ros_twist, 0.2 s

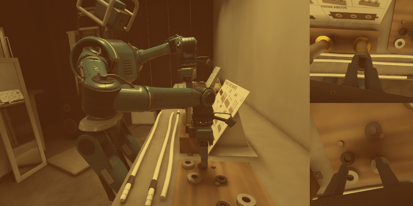R 443 -314 64, 1 1 -100, 1 -100 -1, 54. L 406 -101 234, 1 0 -100, -19 -98 -1, 13. Base. Camera 394 -874 388, -18 96 -23, 98 16 -7

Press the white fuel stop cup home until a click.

right_twist: {linear: {x: 0.000, y: 0.000, z: 0.000}, angular: {x: 0.00, y: 0.00, z: 0.00}}
right_gripper: {position: 0.054}
left_twist: {linear: {x: 0.000, y: 0.000, z: 0.035}, angular: {x: 0.00, y: 0.00, z: 0.00}}
left_gripper: {position: 0.013}
cmd_vel: {linear: {x: 0.000, y: 0.000}, angular: {z: 0.00}}
